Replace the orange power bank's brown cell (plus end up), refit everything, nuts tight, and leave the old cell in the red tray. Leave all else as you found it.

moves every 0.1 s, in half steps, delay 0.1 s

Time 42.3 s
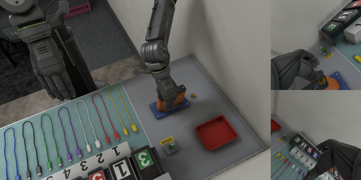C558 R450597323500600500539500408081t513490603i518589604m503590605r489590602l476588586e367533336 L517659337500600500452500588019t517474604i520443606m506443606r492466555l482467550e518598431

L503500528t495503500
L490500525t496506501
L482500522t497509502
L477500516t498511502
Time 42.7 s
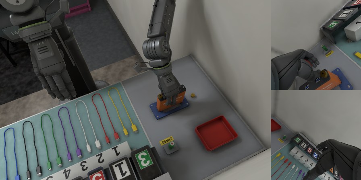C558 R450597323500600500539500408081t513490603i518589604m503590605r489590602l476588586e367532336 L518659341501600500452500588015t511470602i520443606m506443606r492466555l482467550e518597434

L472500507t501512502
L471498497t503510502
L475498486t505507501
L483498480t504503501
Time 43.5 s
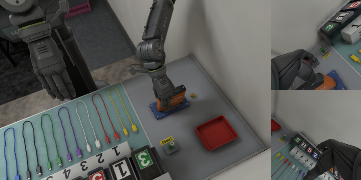C558 R450597323500600500539500408081t513490603i518589604m503590605r489590602l476588586e367533336 L514659338500600501452500588030t514485605i520443606m506443606r492466555l482467550e518599431

L523498497t498492499
L523498506t496492499
L521498514t493492499
L516498523t490494499
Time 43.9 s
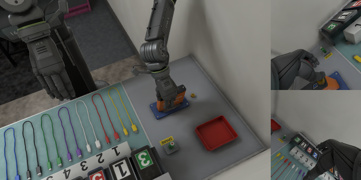C558 R449597323500600500539500408081t513490603i518589604m503590605r489590602l476588586e367533336 L517659337500600500452500588023t520478604i520443606m506443606r492466555l482467550e518599431

L506500530t490499499
L495500530t492504500
L483500524t495507501
L475496513t499507501
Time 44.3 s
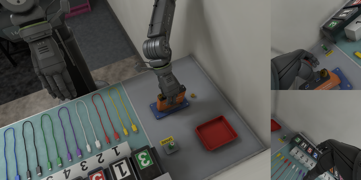C558 R450597323500600500539500408081t513490603i518589604m503590605r489590602l476588586e367532336 L518659341500600500452500588018t509473603i520443606m506443606r492466555l482467550e518598434

L473498505t502505501
L477498507t504504501
L481498512t505502501
L488498511t505500501
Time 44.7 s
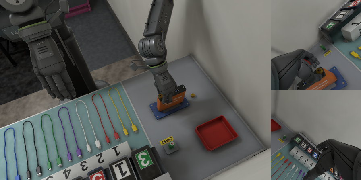C558 R450597323500600500539500408081t513490603i518589604m503590605r489590602l476588586e367533336 L515659343500600500452500588025t510480604i520443606m506443606r492466555l482467550e518597435

Lt502499500
hold
hold
hold
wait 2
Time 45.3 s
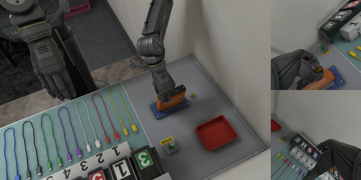C558 R450597323500600500539500408081t513490603i518589604m503590605r489590602l476588586e367533336 L514659343500600500452500588024t513479605i520443606m506443606r492466555l482467550e518597436

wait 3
L500498496
L502498490
L499498485
L493498481
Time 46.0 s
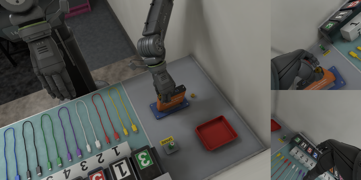C558 R450597323500600500539500408081t513490603i518589604m503590605r489590602l476588586e367533336 L514659343500600500452500588024t513479605i520443606m506443606r492466555l482467550e518597436

L491498478
L494498476t500498500
L504498478t500496500
L512498480t500494499
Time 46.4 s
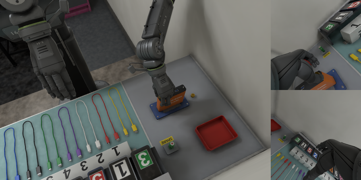C558 R450597323500600500539500408081t513490603i518589604m503590605r489590602l476588586e367533336 L514659339500600500452500588029t513484605i520443606m506443606r492466555l482467550e518599432

L520498487t500492499
L523498497
L524498508t496493499
L520498517t494495499
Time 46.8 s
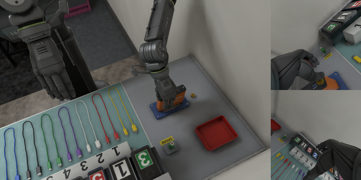C558 R450597323500600500539500408081t513490603i518589604m503590605r489590602l476588586e367533336 L516659337500600500452500588023t518478605i520443606m506443606r492466555l482467550e518599430

L513500525t493498499
L504500529t493502500
L492500529t494505500
L482500522t497508501
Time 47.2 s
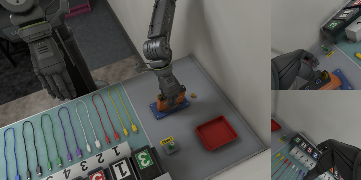C558 R450597323500600500539500408081t513490603i518589604m503590605r489590602l476588586e367532336 L519659340500600500452500588017t511472603i520443606m506443606r492466555l482467550e518598433

L475498513t499507501
L473498505t501506501
L475498495t502504501
L478500487t504502501
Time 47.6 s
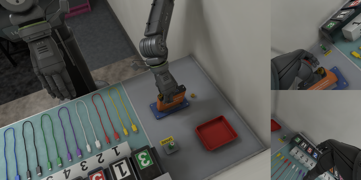C558 R450597323500600500539500408081t513490603i518589604m503590605r489590602l476588586e367533336 L516659342501600500452500588025t508480604i520443606m506443606r492466555l482467550e518598435

L486500480t504500501
L493498477t505498500
L504498478t503496500
L512498480t503494499
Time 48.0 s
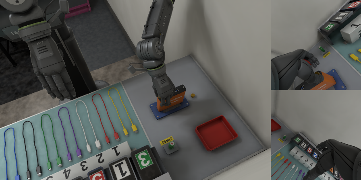C558 R450597323500600500539500408081t513490603i518589604m503590605r489590602l476588586e367533336 L513659339500600500452500588029t513484605i520443606m506443606r492466555l482467550e518599433

L520498490t501494499e501494488
L523498497t499493499
L522498507t497494499
L520498517t494495499
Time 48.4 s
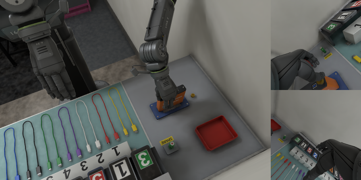C558 R450597323500600500539500408081t513490603i518589604m503590605r489590602l476588586e367532336 L516659337500600500452500588024t519480605i520443606m506443606r492466555l482467550e518599430

L514498524t492498499
L506500529t490502500
L494500528t491506501
L483500524t493509502
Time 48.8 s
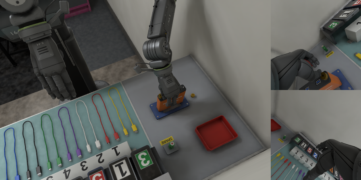C558 R450597323500600500539500408081t513490603i518589604m503590605r489590602l476588586e367532336 L519659340500600500452500588015t512470602i520443606m506443606r492466555l482467550e518597433

L475500517t497510502
L471498506t500508501
L475498495t502504501
L479498486t504500501
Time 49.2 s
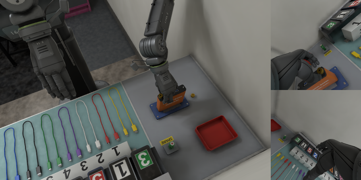C558 R450597323500600500539500408081t513490603i518589604m503590605r489590602l476588586e367532336 L515659342501600500452500588026t508481604i520443606m506443606r492466555l482467550e518597435

L486500480t505498500
L494498479t505496500
L504498478
L512498480t503493499
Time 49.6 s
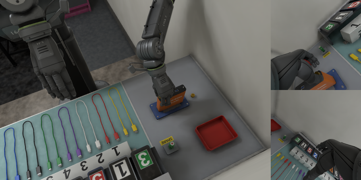C558 R450597323500600500539500408081t513490603i518589604m503590605r489590602l476588586e367532336 L514659339500600500452500588029t512484605i520443606m506443606r492466555l482467550e518598432

L520498486t502492499
L522498495t500491498
L523498506t497492498
L520498517
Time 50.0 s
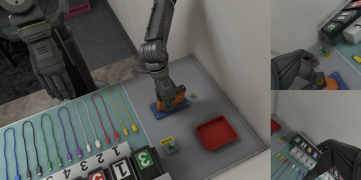C558 R450597323500600500539500408081t513490603i518589604m503590605r489590602l476588586e367532336 L516659337500600500452500588023t518478604i520443606m506443606r492466555l482467550e518599430

L513498525t494498500
L504500529t493502501
L494500528t493506502
L483502524t494509502
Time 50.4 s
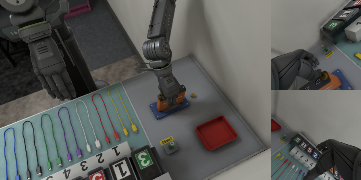C558 R450597323500600500539500408081t513490603i518589604m503590605r489590602l476588586e367532336 L519659340500600500452500588015t513470603i520443606m506443606r492466555l482467550e518598433

L476500514t498509502
L473498505t501507501
L475498495t502505501
L479498486t503503500
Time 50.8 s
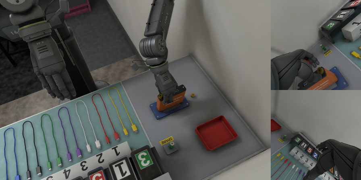C558 R450597323500600500539500408081t513490603i518589604m503590605r489590602l476588586e367532336 L515659342501600500452500588025t508480605i520443606m506443606r492466555l482467550e518597435

L486498480t503500500
L495498478t503499500
L505498479t502497499
L513498482t501496499
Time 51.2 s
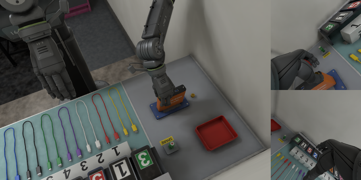C558 R450597323500600500539500408081t513490603i518589604m503590605r489590602l476588586e367532336 L513659339500600500452500588029t513484605i520443606m506443606r492466555l482467550e518599432

L520498490t500496499
L521498498t498496499
L522500509t496496500
L520500517t493498500
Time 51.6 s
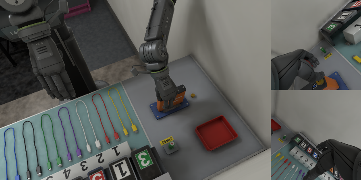C558 R450597323500600500539500408081t513490603i518589604m503590605r489590602l476588586e367532336 L516659337500600501452500588022t518477604i520443606m506443606r492466555l482467550e518599430

L512500523t493502501
L501500529t494506501
L489500528t496507501
L481498521t499507501
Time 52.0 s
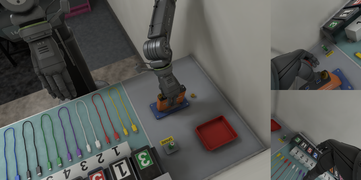C558 R450597323500600500539500408081t513490603i518589604m503590605r489590602l476588586e367532336 L519659340500600500452500588021t510476604i520443606m506443606r492466555l482467550e518598433

L477498512t501504501
L474498506t503501501
L478498509t503499500
L483498511t503498500
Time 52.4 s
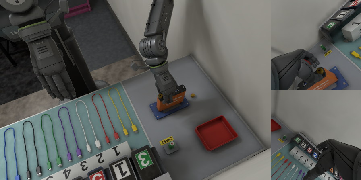C558 R450597323500600500539500408081t513490603i518589604m503590605r489590602l476588586e367532336 L515659342501600500452500588026t510481605i520443606m506443606r492466555l482467550e518598435

L488498511
hold
hold
hold
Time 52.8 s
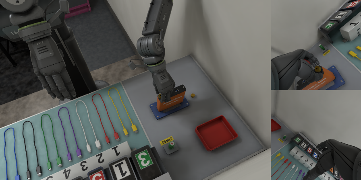C558 R450597323500600500539500408081t513490603i518589604m503590605r489590602l476588586e367532336 L514659344500600500452500588024t513479605i520443606m506443606r492466555l482467550e518597436

L498498501
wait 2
L502498495
L503498489
L498498483
L493498481
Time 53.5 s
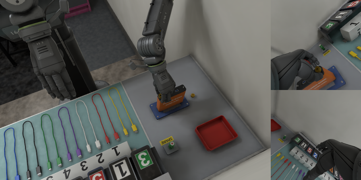C558 R450597323500600500539500408081t513490603i518589604m503590605r489590602l476588586e367532336 L514659343500600500452500588024t513479605i520443606m506443606r492466555l482467550e518598436

L491498478
L495498478t500498499
L504498478t499497499
L513498482t498496499
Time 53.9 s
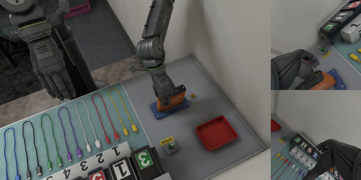C558 R450597323500600500539500408081t513490603i518589604m503590605r489590602l476588586e367532336 L514659339500600500452500588027t514482605i520443606m506443606r492466555l482467550e518599432

L520498490t498497499
L522498500t497497499
L521500510t495499500
L518500518t495502501
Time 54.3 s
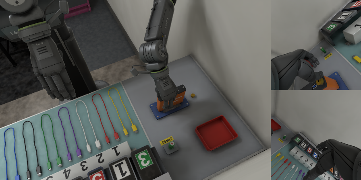C558 R450597323500600500539500408081t513490603i518589604m503590605r489590602l476588586e367532336 L516659337500600500452500588021t515476604i520443606m506443606r492466555l482467550e518599431

L508500525t495504501
L500500527t497506501
L489500526t499506501
L481498521t501505501
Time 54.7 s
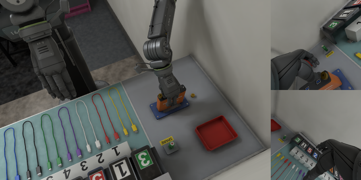C558 R450597323500600500539500408081t513490603i518589604m503590605r489590602l476588586e367532336 L519659340500600500452500588021t510476604i520443606m506443606r492466555l482467550e518598434

L477498512t502503500
L476498506t503496500i500504500m500504500
L479498506t503497500i500506500m500506500
L481496512t502498500i500507500m500506500
